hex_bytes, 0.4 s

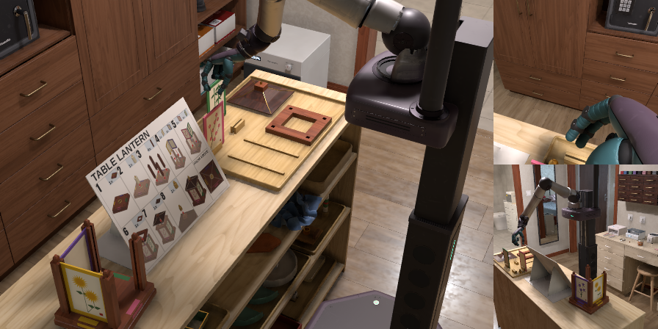R -98 1067 1803, -26 84 -47, -87 0 49, 28, tips 15 25 124, 23 68 125, 7 69 125, -10 40 66, -22 39 60. Base. Camera 2148, 0 60 80, 100 0 0

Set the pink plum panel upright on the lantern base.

8037F6818800800800B45800800800800800800800800800800800800800800800800800800
